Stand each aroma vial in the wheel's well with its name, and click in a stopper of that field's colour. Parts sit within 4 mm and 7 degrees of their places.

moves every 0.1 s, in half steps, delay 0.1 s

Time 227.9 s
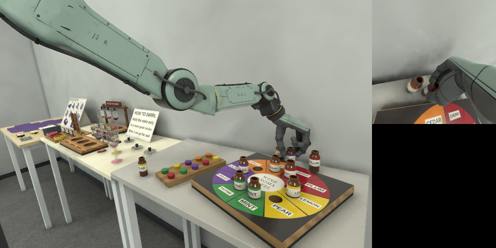C514 R593581434500600500600500504027t520531649i531576650m508578650r487548579e493510381

Rt500506499i500499500m500497499r500501499
Rt501510498i499498499m500495498r500500496
R501498498
R501488498i499496499r500500496
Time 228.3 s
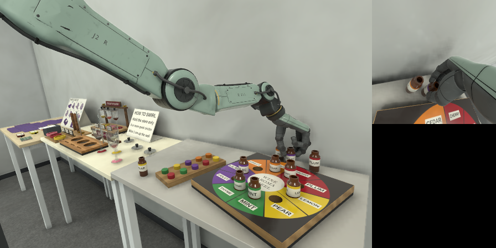C514 R593581434500600500600500504025t520532649i531576650m508577650r487548577e493510381

R498472499r500500497
R493448496m500495499r500500497
R487428494500502500500t500509498r500501497
R474428488t500510498i500495499m500494498r500501497
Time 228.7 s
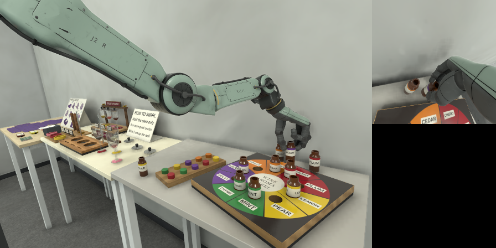C514 R592573433500600500600500503025t520532649i530576650m508577650r487548573e491512380

R460436482500504500500t500511498r500501497
R452446476499504502500r500501497
R441458470499504502500
R429470465499506502500r500501498
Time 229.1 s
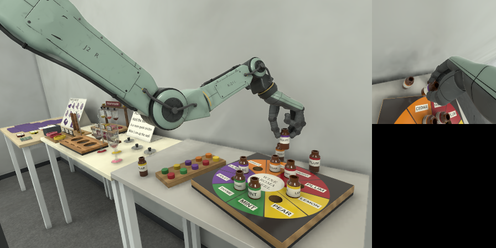C514 R583559429501600500600499501025t520533649i531576650m508577650r487550569e485520377

R419480459499508502500
R410486454499508502500
R406490453499508502500
R406490453497508503500
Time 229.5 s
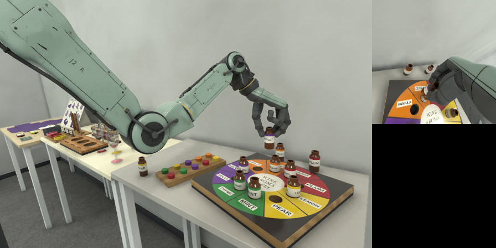C514 R565555419501600501600499495025t519533649i531576650m508577650r487551567e473532371

R407492454499508504500
R407498454500508503500
R416518456499508502500
R426540463497508503500
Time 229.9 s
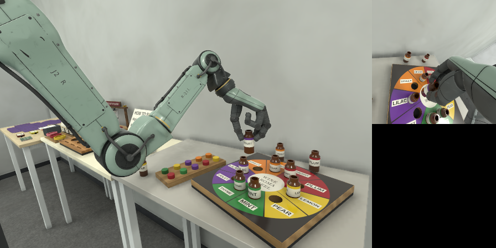C514 R543555408501600501599499488025t519533649i531576650m508577650r487551567e455543361

R449562474
R472574486499502502500
R488560495
R496536499
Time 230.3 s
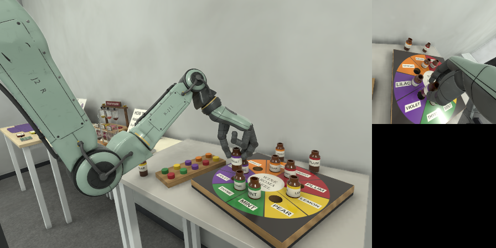C514 R535568404500600500599500486025t519533649i531576650m508577650r487551567e445547354

R498520499
R500510500t502511497r500501500
hold
R500500500
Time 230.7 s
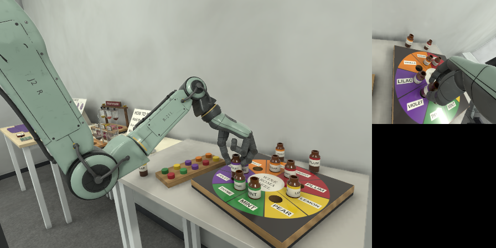C514 R535571404500600500599500486025t520533649i531576650m508577650r487551567e444548353

hold
hold
R501506498
R501514498
R500522497
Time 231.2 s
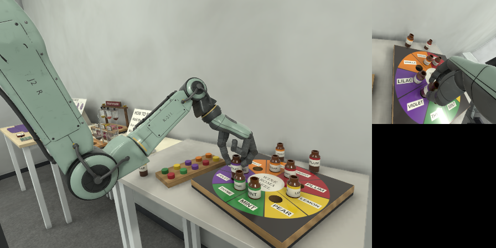C514 R535573404500600500599500486025t520533649i531576650m508577650r487552567e444548352

R498524499
R500524500
R500520500
R500512500
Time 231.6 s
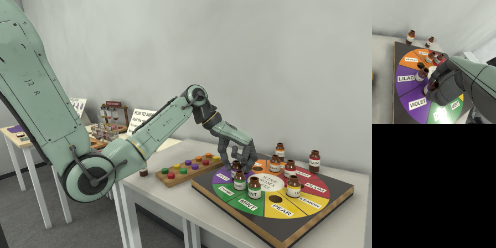C514 R535577404500600500599500486025t520533649i531576650m508577650r487552567e443548352

hold
hold
R500500500t500508499i499496499m500496499
R500502500t500503500i500499500m500498500
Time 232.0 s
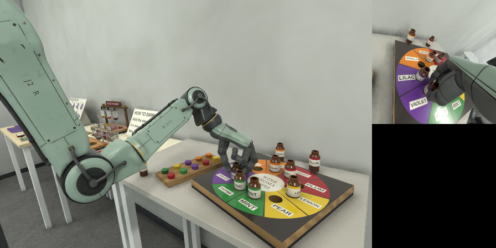C514 R535579404500600500599500486025t520532649i531576650m508577650r487552567e442548351

Rt500500499i500501500m500501500
Rt500500499
Rt500499500i500501500m500501500
Ri500501500m500501500
Rt500497500i500503500m500503500
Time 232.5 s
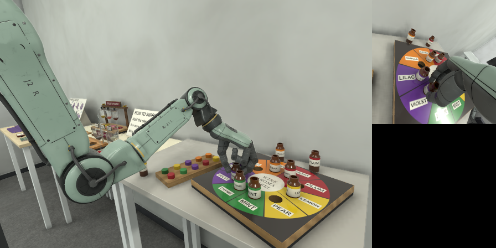C514 R535579404500600500599500486028t520530649i531577650m508579650r487552567e442548351

R500498500t500494500i500508500m500508500r500499503
R500488500t500492500i500511500m500510500r500499506
R503474500t500490500i500512500m500510500r500499506
R509454502t500491500i500510500m500509500r500499507
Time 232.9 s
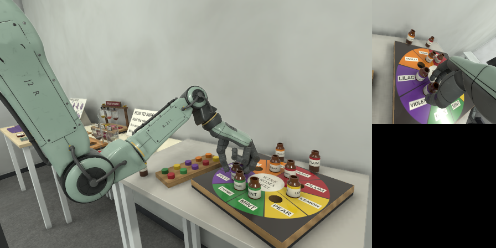C514 R535577404500600500599500486045t520523649i531587650m508588650r487550572e443548351

R522438506498496499500t500495500r500499506
R548444512500490497500r500498505
R575462517498486496500
R591482521500486494500
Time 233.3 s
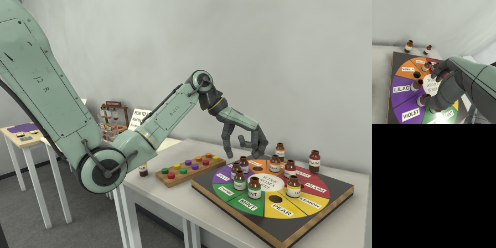C514 R543565406502600500600498491059t520517649i531595650m508595650r487548579e449546356

R595496524501484493500
R595502524501484493500
R595500522499484492500
R597500523501482490500
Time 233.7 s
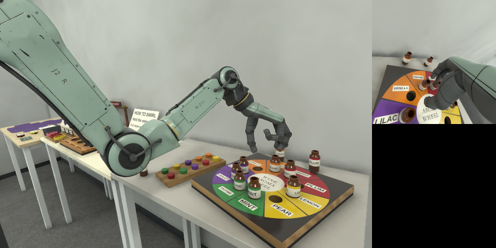C514 R564564411505600500600495503059t520517649i531595650m508595650r487548580e462540361

R597502523502482491500
R595504522502484491500
R594502523502484491500
R594502523504484490500
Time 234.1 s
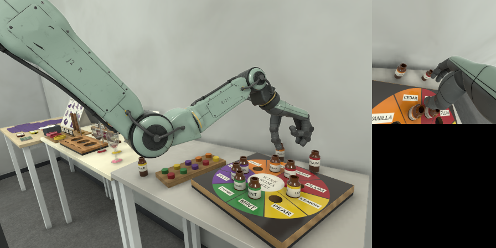C514 R586565416510599501598490516059t520517649i531595650m508595650r487548580e476532365

R591502523505484491500
R579510518504486493500
R568514516502488494500
R545520510502492494500
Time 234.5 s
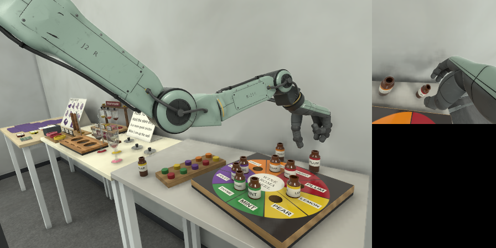C514 R605566421514599504595485527059t520517649i531595650m508595650r487548580e490520368

R517520504
R502518501
R499510502
hold
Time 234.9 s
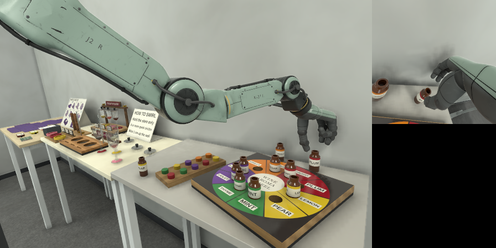C514 R609569422516598505594483529059t520517649i531595650m508595650r487548580e495515369

R500504500
hold
hold
R498510499t500502500i499499500m500498500
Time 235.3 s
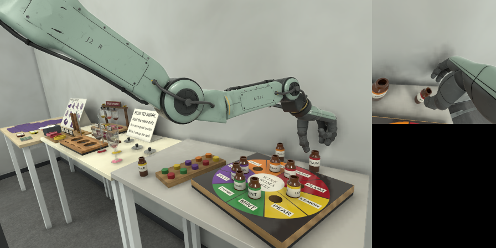C514 R609570422517598505594483529059t520517649i531595650m508595650r487548580e495515369

R497524500t500505500i499495500m500495500
R499540502t500506500m500494500
R500548500i500494500m500494500
R500542500t500504500i500494500m500494500
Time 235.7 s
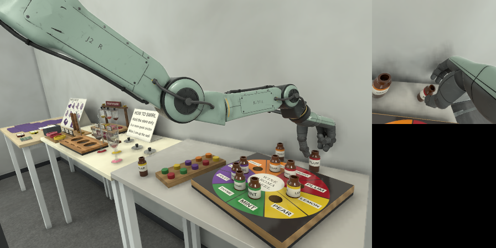C514 R609576422516599505594483529049t520522649i530591650m508590650r487548580e495515369

R498528499t499504500i500494500m500494500
R498512499t499504500i500494500m500494500
R500504500t500504500i500494500m500494500
R500500500t500505500i500494500m500494500
